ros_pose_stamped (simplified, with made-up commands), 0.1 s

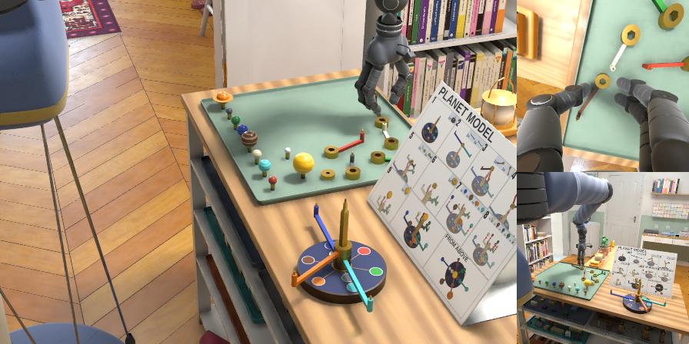R 907 115 75, 0 -1 -100, -93 -37 0, 42, tips 0 -32 176, 15 32 178, -15 31 178. Base. Camera 273 -1669 1047, 15 83 -53, 98 -18 -1
pose: {position: {x: 0.9073, y: 0.1155, z: 0.0745}, orientation: {x: 0.826, y: -0.563, z: 0.003, w: 0.003}}
gripper: {position: 0.0415}
thumb: {thumb_x: 0.0000, thumb_y: -0.0325, thumb_z: 0.1761}
index: {index_x: 0.0152, index_y: 0.0319, index_z: 0.1777}
middle: {middle_x: -0.0152, middle_y: 0.0312, middle_z: 0.1783}
base: {forward: 0.0000, left: 0.0000, turn_left: 0.000}

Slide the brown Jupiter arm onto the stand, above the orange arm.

pose: {position: {x: 0.9069, y: 0.1155, z: 0.0707}, orientation: {x: 0.826, y: -0.564, z: 0.004, w: 0.002}}
gripper: {position: 0.0418}
thumb: {thumb_x: 0.0000, thumb_y: -0.0320, thumb_z: 0.1761}
index: {index_x: 0.0152, index_y: 0.0316, index_z: 0.1777}
middle: {middle_x: -0.0152, middle_y: 0.0312, middle_z: 0.1784}
base: {forward: 0.0000, left: 0.0000, turn_left: -0.001}
